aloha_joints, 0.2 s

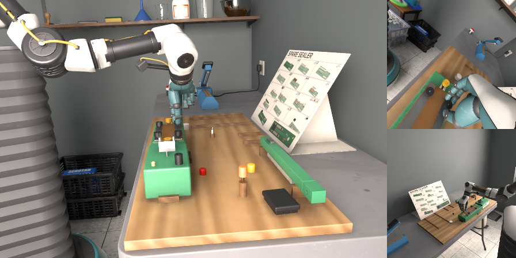R joints 25 31 72 64 -90 -75, 480 -363 94, 0 0 -100, 36 93 0, 15, tips 15 30 124, 24 61 126, 6 58 126, -10 40 66, -22 39 60. Torso joints 397. Base. Camera 121 -1201 315, 42 87 -27, 89 -45 -5
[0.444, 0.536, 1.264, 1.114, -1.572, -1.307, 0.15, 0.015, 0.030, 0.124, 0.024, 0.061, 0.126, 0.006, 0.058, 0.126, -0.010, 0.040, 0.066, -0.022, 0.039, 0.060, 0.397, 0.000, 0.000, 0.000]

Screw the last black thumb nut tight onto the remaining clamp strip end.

[0.334, 0.565, 1.404, 1.097, -1.419, -1.052, 0.00, 0.017, 0.055, 0.116, 0.022, 0.047, 0.121, 0.006, 0.047, 0.120, -0.010, 0.040, 0.063, -0.021, 0.039, 0.057, 0.397, 0.000, 0.000, 0.000]
